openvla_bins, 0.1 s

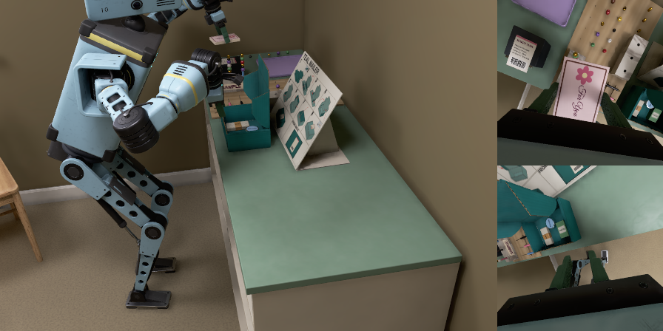R -88 -185 1634, 17 58 80, 7 80 -59, 32. L -104 -541 2114, 30 75 59, 35 48 -80, 77. Base. Camera 918, -5 -85 -53

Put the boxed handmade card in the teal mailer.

128 128 128 128 128 128 75 129 141 113 128 130 130 156 128 128 128
